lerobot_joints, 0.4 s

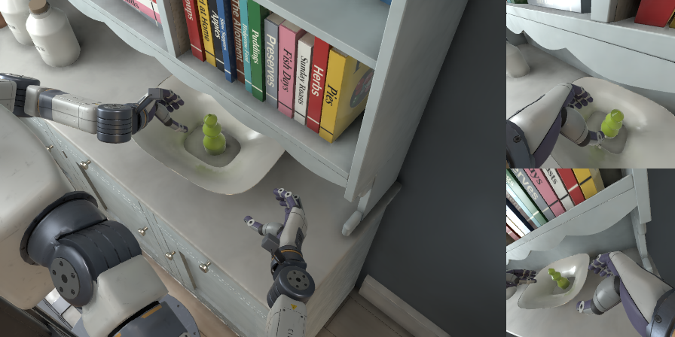R joints -36 71 -2 120 -18 11 140, 400 -238 183, 11 89 -44, 99 -10 3, 70, tips 14 4 124, 21 89 125, 4 89 125, -13 90 122, -27 88 110. L joints 30 30 -68 128 -10 -105 133, 464 85 164, 49 -36 -79, -57 -82 2, 65, tips 15 -7 124, 21 -87 126, 4 -86 125, -13 -87 122, -27 -89 109. Torso joints 820. Base. Camera 32 -574 1161, 37 37 -85, 66 -75 -3
{"right_j1.pos": -36.0, "right_j2.pos": 71.3, "right_j3.pos": -1.7, "right_j4.pos": 120.2, "right_j5.pos": -17.5, "right_j6.pos": 11.5, "right_j7.pos": 139.9, "right_grip.pos": 73, "right_thumb_x.pos": 14.5, "right_thumb_y.pos": 4.2, "right_thumb_z.pos": 124.4, "right_index_x.pos": 21.3, "right_index_y.pos": 89.2, "right_index_z.pos": 125.4, "right_middle_x.pos": 3.7, "right_middle_y.pos": 89.1, "right_middle_z.pos": 125.4, "right_ring_x.pos": -12.9, "right_ring_y.pos": 89.7, "right_ring_z.pos": 121.8, "right_little_x.pos": -26.7, "right_little_y.pos": 87.7, "right_little_z.pos": 109.6, "left_j1.pos": 30.3, "left_j2.pos": 29.9, "left_j3.pos": -67.6, "left_j4.pos": 127.9, "left_j5.pos": -10.4, "left_j6.pos": -104.7, "left_j7.pos": 132.5, "left_grip.pos": 68, "left_thumb_x.pos": 15.2, "left_thumb_y.pos": -6.6, "left_thumb_z.pos": 124.1, "left_index_x.pos": 21.3, "left_index_y.pos": -86.5, "left_index_z.pos": 125.6, "left_middle_x.pos": 3.8, "left_middle_y.pos": -86.5, "left_middle_z.pos": 125.4, "left_ring_x.pos": -12.5, "left_ring_y.pos": -87.0, "left_ring_z.pos": 122.1, "left_little_x.pos": -27.4, "left_little_y.pos": -88.7, "left_little_z.pos": 108.9, "t1.pos": 819.9, "forward.pos": 0.0, "left.pos": 0.0, "turn_left.pos": 0.0}

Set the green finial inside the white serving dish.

{"right_j1.pos": -36.1, "right_j2.pos": 71.4, "right_j3.pos": -1.6, "right_j4.pos": 120.3, "right_j5.pos": -17.5, "right_j6.pos": 11.4, "right_j7.pos": 139.9, "right_grip.pos": 73, "right_thumb_x.pos": 14.6, "right_thumb_y.pos": 4.5, "right_thumb_z.pos": 124.4, "right_index_x.pos": 21.2, "right_index_y.pos": 90.1, "right_index_z.pos": 125.3, "right_middle_x.pos": 3.8, "right_middle_y.pos": 89.3, "right_middle_z.pos": 125.5, "right_ring_x.pos": -12.8, "right_ring_y.pos": 89.2, "right_ring_z.pos": 121.5, "right_little_x.pos": -27.6, "right_little_y.pos": 91.0, "right_little_z.pos": 108.5, "left_j1.pos": 31.1, "left_j2.pos": 31.4, "left_j3.pos": -65.9, "left_j4.pos": 134.6, "left_j5.pos": -8.6, "left_j6.pos": -110.3, "left_j7.pos": 130.8, "left_grip.pos": 67, "left_thumb_x.pos": 14.6, "left_thumb_y.pos": -6.9, "left_thumb_z.pos": 124.2, "left_index_x.pos": 21.3, "left_index_y.pos": -87.2, "left_index_z.pos": 125.5, "left_middle_x.pos": 3.8, "left_middle_y.pos": -86.4, "left_middle_z.pos": 125.4, "left_ring_x.pos": -12.5, "left_ring_y.pos": -87.3, "left_ring_z.pos": 122.1, "left_little_x.pos": -27.3, "left_little_y.pos": -89.2, "left_little_z.pos": 108.7, "t1.pos": 819.4, "forward.pos": 0.0, "left.pos": 0.1, "turn_left.pos": 0.0}
